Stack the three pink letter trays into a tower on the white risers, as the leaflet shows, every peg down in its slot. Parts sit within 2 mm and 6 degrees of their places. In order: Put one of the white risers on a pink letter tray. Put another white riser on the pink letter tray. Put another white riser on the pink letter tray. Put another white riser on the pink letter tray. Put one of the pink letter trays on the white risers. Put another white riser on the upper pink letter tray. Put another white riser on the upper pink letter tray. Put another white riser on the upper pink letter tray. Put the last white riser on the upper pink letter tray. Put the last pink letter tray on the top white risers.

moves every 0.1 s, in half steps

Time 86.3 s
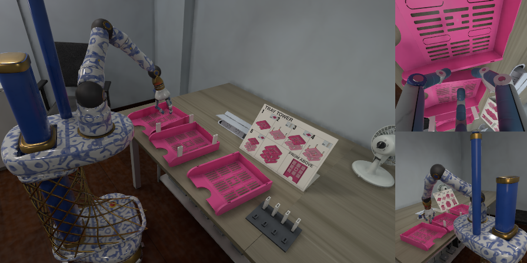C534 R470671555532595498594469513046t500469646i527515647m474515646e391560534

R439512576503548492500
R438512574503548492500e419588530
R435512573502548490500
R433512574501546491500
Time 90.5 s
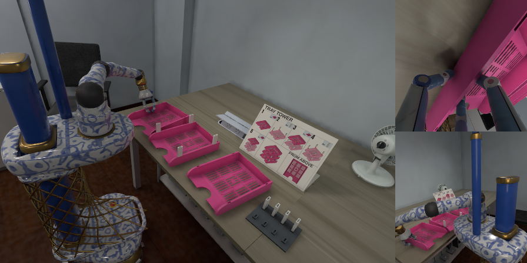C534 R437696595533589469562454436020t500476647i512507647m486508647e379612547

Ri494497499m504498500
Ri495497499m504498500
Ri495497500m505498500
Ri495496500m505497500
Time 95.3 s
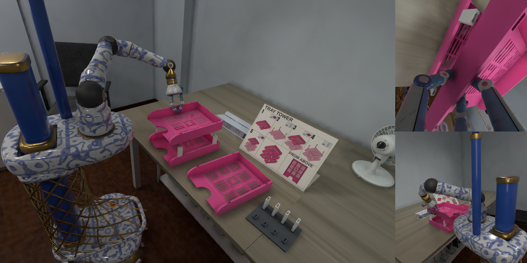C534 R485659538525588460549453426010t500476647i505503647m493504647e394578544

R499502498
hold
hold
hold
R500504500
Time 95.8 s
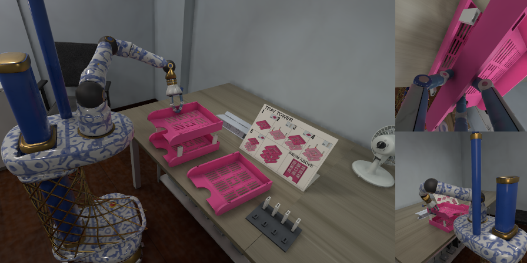C534 R485659537525588460548453426010t500476647i505503647m493504647e394579544

R502510499497502499500
R504516498
R506518498497502497500
R503516497
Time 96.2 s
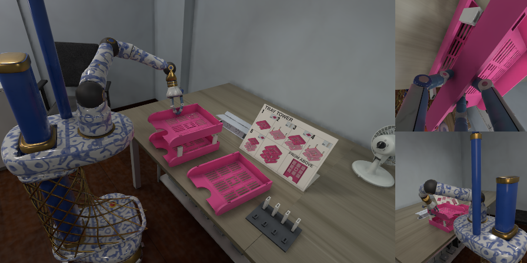C534 R486662537525588460548453426010t500476648i505503647m493504647e395581545

R502512499
hold
R500502500
hold
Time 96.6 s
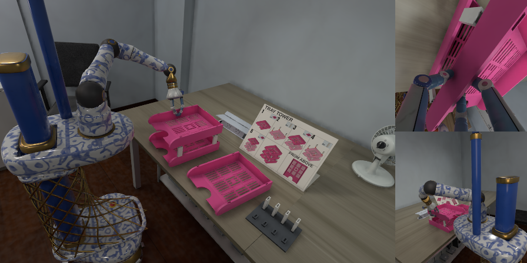C534 R486664537525588459547452426010t500476648i505503647m493504647e395582545

R499498498
hold
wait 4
R499500498
hold
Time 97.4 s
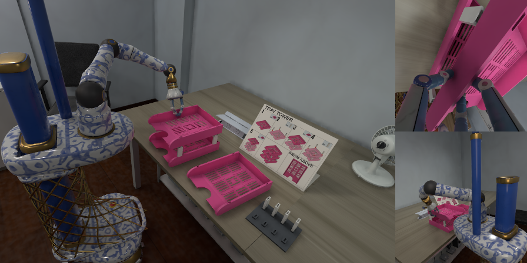C534 R486665537525588459547452426010t500476648i505503647m493504647e395582545

R500504500
R500506500
R500506500
R500504500
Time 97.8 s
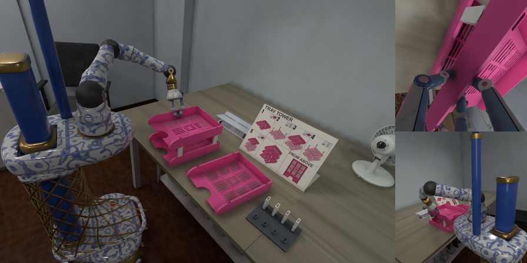C534 R486666537525588459547452426010t500476648i505503647m493504647e396583545

R500502500
hold
hold
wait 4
R502498499499498498500
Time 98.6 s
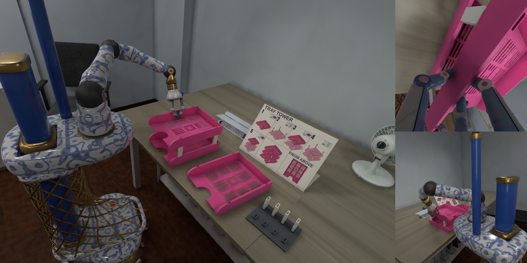C534 R486667537525588459547452426010t500476648i505503647m493504647e396583546

hold
hold
hold
hold
R499500503
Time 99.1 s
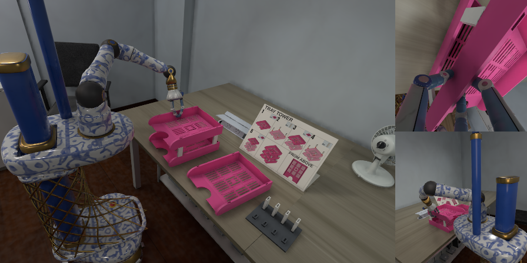C534 R487666537526588459547452426010t500476648i505503647m493504647e396583545

hold
hold
hold
R500498500
hold
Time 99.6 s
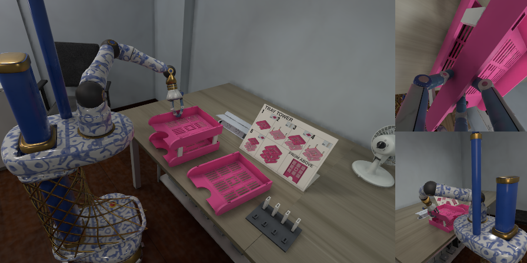C534 R486667537526588460548452426010t500476648i505503647m493504647e396583545

hold
R500498500500500500500t500507497i494496496m505497496
Rt500501498i505503499m495503499
Rt500495499i517510500m484509500
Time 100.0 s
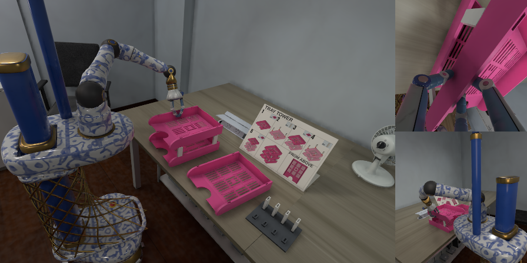C534 R487666537526588460548452426013t500475647i507505647m491505646e396583545

Rt500494500i521512500m481511501
Rt500494500i519510500m484509500
Ri510505500m491505500
hold
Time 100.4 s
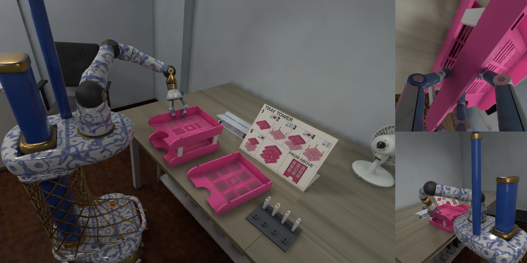C534 R486666537526588460548452426045t500469646i527515647m474515646e396583545

hold
R499488498
R499472498t500502500i497498500m502499500
R500452500t500508500i495497500m507496500
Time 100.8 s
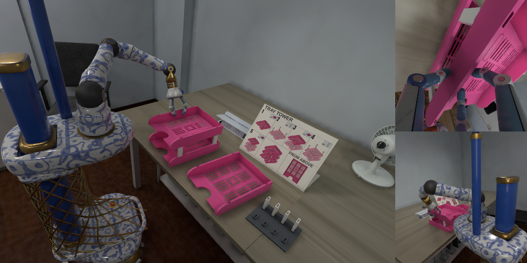C534 R486662537526588460547452426044t500470646i526515647m474515647e395581545

R501438502t500510500m506497500e492474491
R500428500t500504500i495497500e491470489
R499428498i495497500m504498500e493470488
R500454500t500506498i491495497m508495497
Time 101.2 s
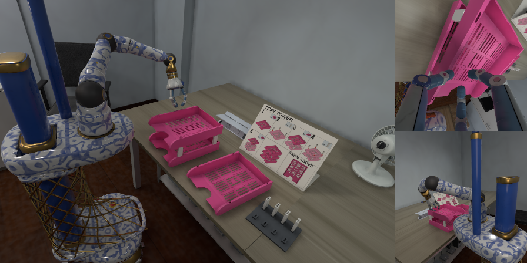C534 R486650537526588460548452426032t500476646i520512647m479512647e393575542

Rt500508497i491495496m509494496
R502498499t500501500i498499500m501499500
Rt500504498i492496497m507496497
Rt500497502i505503502m496503502
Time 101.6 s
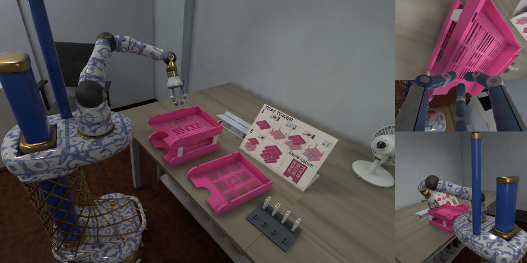C534 R487647537526588460548452426018t500481645i514508645m486508644e393574542

Rm496502502
B501498500
B502491500
R500500500 B505480500
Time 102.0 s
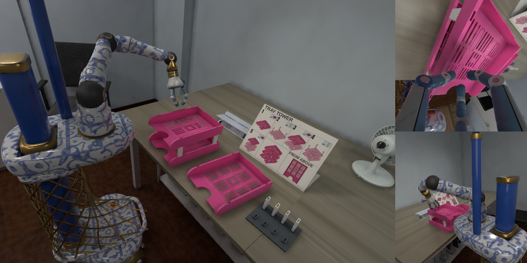C534 R488647535526588459547452426025t500479646i518511646m482510646e394574541

B508470500
B511461500
B513452500
B515445500
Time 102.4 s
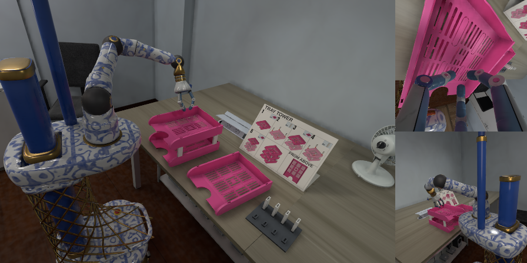C534 R500647521526588459547452426026t500479646i518511646m482510646e405574528

B516440500
B517436501
B518433501
B518433500
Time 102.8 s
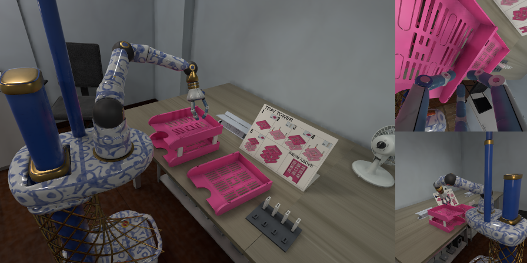C534 R516647503526588460548452426026t500479646i518511646m482510646e423574508

B517435500
B516439500
B515444500
B514451500
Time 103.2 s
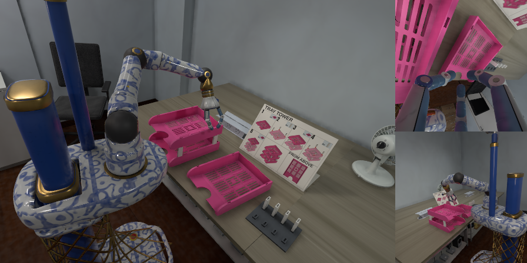C534 R536647480526588460548452426026t500479646i518511646m482510646e440574487

B511459500
B508468500
B506478500
B503489500
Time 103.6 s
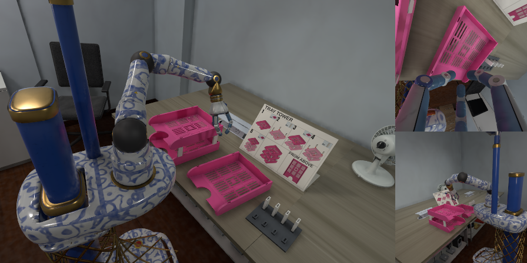C534 R543647471526588460548452426026t500479646i518511646m482510646e450574476

hold
hold
hold
hold
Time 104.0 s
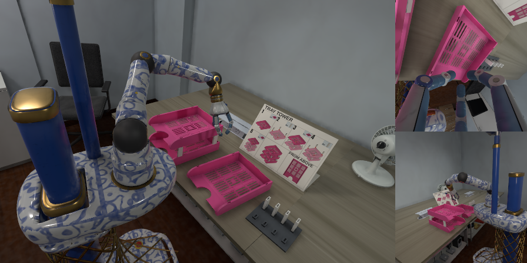C534 R544647471526588460548452426026t500479646i518511646m482510646e451574476

hold
R507502491501488502500
R516506480502476504500
R522510469502466506500
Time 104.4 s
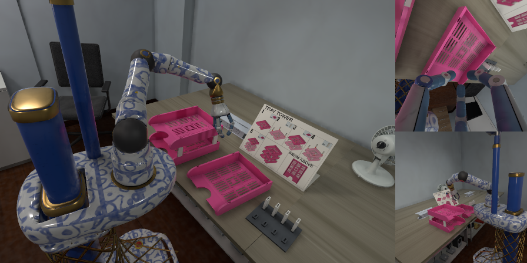C534 R546649468528589463557454432026t500479646i518511646m482510646e451572475

R526512465502458506500
R531514461502454506500
R532514458500452506500
R530514459500450506500
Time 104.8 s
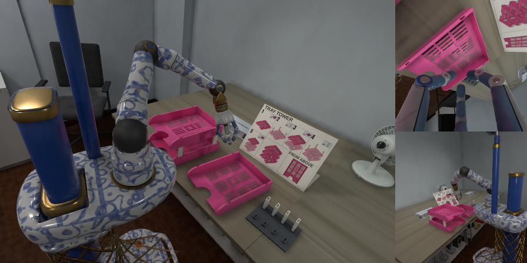C534 R552652460534590475579457455026t500479646i518511646m482510646e456562469

R530514459500452506500
R530512459499452507500
R533514460499452507500
R533514460499452507500
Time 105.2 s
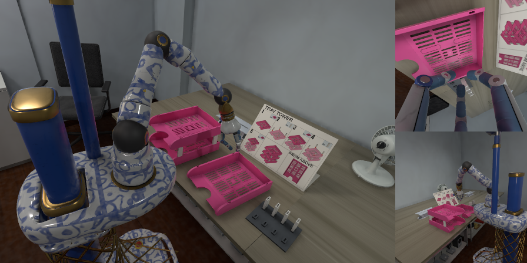C534 R558655453536592485590461482026t500479646i518511646m482510646e468551459

R532514458499452507500
R530514459497452508500
R531514461496452506500
R531514461496452506500
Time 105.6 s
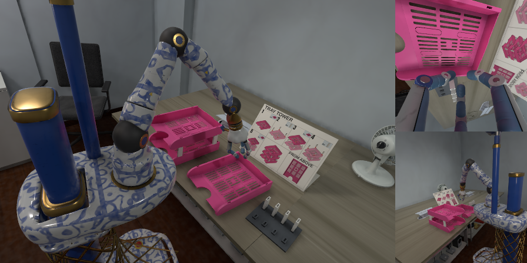C534 R565659444535594497592466520026t500479646i518511646m482510646e483544445

R532512458496452506500
R532512458495450504500
R531514461495450504500
R531514461495452504500
